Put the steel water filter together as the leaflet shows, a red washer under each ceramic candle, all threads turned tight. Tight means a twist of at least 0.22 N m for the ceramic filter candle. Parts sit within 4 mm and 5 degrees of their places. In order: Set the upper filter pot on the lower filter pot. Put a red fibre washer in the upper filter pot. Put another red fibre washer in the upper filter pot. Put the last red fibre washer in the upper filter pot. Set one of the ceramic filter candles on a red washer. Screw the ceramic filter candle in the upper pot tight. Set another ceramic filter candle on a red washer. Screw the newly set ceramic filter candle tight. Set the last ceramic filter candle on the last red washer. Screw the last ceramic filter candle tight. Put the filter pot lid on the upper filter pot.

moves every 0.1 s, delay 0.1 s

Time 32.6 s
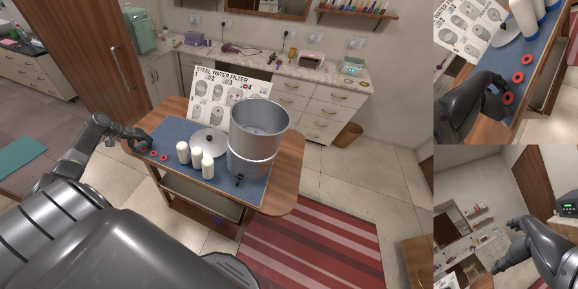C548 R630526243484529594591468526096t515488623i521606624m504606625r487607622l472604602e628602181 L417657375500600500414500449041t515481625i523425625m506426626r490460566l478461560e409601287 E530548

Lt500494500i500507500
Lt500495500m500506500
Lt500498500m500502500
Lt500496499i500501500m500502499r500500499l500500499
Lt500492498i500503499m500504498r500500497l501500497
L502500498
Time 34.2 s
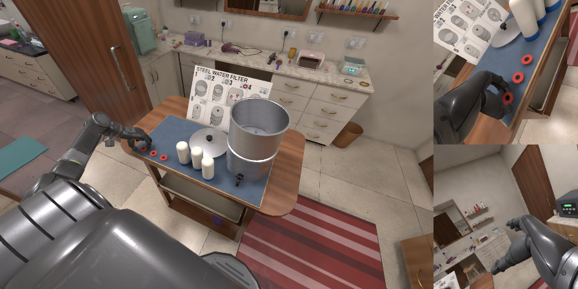C548 R630526243484529594591468526096t515488623i521606624m504606625r487607622l472604602e628602181 L417656375500600500414500449026t516474624i524433625m506432625r490459557l479459552e409601287 E530548

L509472498500502500500
L518463499500503499500
L528458500501504497500r500499499
L535455500503504494500
L537457500504504492500
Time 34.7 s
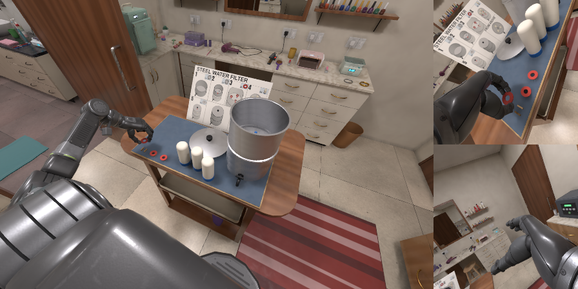C548 R630526243484529594591468526096t515488623i521606624m504606625r487607622l472604602e629602181 L424640375503600502412503453026t516474624i524434625m506432625r490458556l478458551e406598287 E530548

L538458499505504490500t500490498i499504499m500506498r500499500
L539459499505505488500t500489498
L541461498505504487500e507501510
L542462497505504487500i499505499
L543464496505504488500
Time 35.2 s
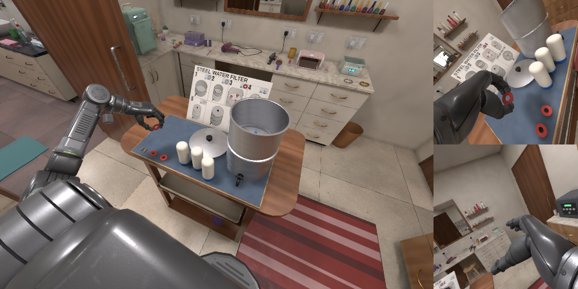C548 R630526243484529594591468526096t515488623i521606624m504606625r487607622l472604602e628602181 L443619376522597510412524460025t515473624i524433625m507432625r490457556l478458551e408599289 E530548

L544464496504504488500
L545466495503503490500
L546467495503503492500
L547470494502503494500
L549470494501503496500
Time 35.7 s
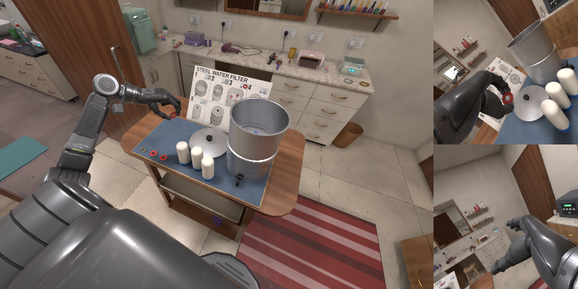C548 R630526243484529594591468526096t515488623i521606624m504606625r487607622l472604602e628602181 L465601374539591515415541468025t515473624i524434625m507432625r490457556l478458551e412601293 E530548

L550472493500502500500
L552473492499502503500
L554475491498502506500
L555477491497502508500
L556480490497502510500
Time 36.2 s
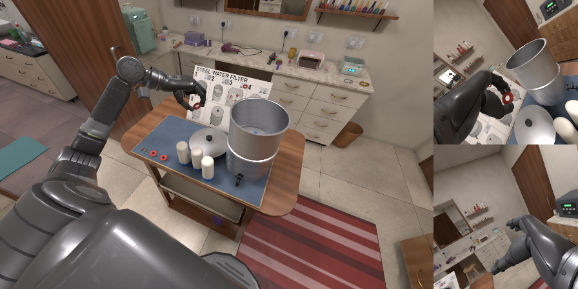C548 R630526243484530594591468526096t515488623i521606624m504606625r487607622l472604602e628602181 L490587370536593512412538471025t515473624i524434625m507432625r490457556l478458551e417595305 E530548

L558482488497502512500
L560486486496501513500
L560489484495501513500
L560493483495501513500
L558497482496501513500
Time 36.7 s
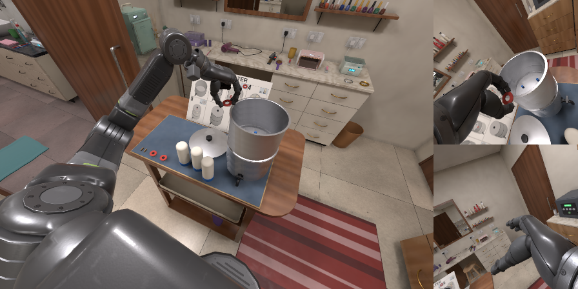C548 R630526243484530594591468526096t515488623i521606624m504606625r487607622l472604602e628602180 L514580364518598506406519471025t515473624i524434625m507432625r490457556l478458551e437585325 E530548

L557502480497501512500
L555505479497501510500
L549508479498501508500
L541509482499500505500
L531508486
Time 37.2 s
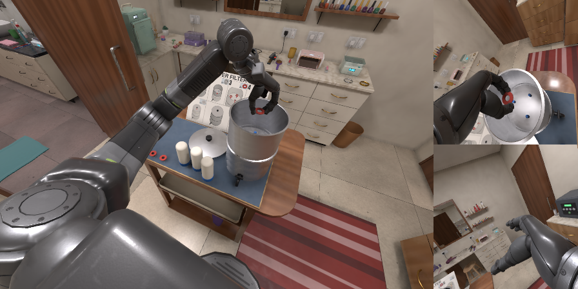C548 R629526243484530594591468526096t515488623i521606624m504606625r487607622l472604602e628601180 L540581355498600499404498472025t515473624i524434625m507432625r490457556l478458551e464579333 E530548

L521505491500500500500
L511503495
L505501497
hold
hold
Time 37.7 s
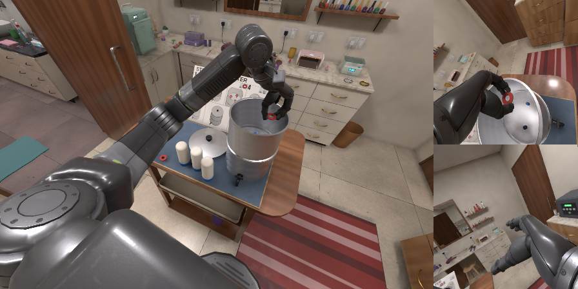C548 R629526243484530594591468526096t515488623i521606624m504606625r487607622l472604602e628601180 L549583351497600499404497472025t515473624i524434625m507432625r490457556l478458551e472579333 E530548

L502501499
hold
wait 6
L501515498
L502530498
L501546499
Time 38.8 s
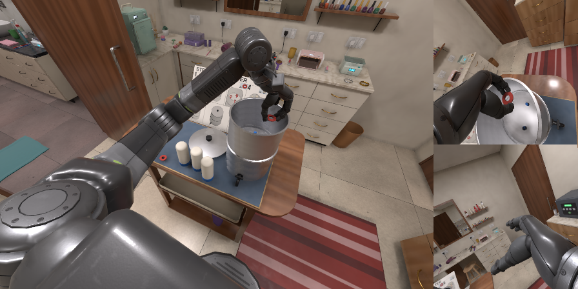C548 R629526243484530594591468526096t515488623i521606624m504606625r487607622l472604602e628601180 L549586351497600499404497472025t515473624i524434625m507432625r490457556l478458551e471580333 E530548

L501552500
L501558499
L502556499
L501546499
L501534499
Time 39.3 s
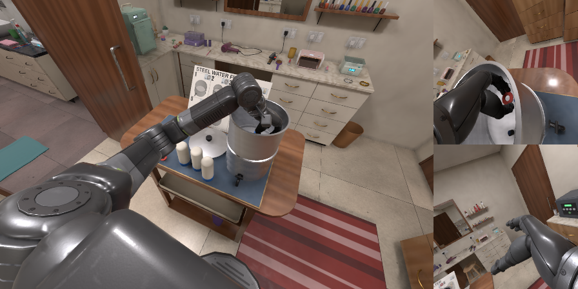C548 R629526243484530594591468526096t515488623i521606624m504606625r487607622l472604602e628601180 L549609351497600499404497472025t515473624i524434625m507432625r490457556l478458551e465593327 E530548

L502522499
L502516499
L502512499
L501510499
L501506500
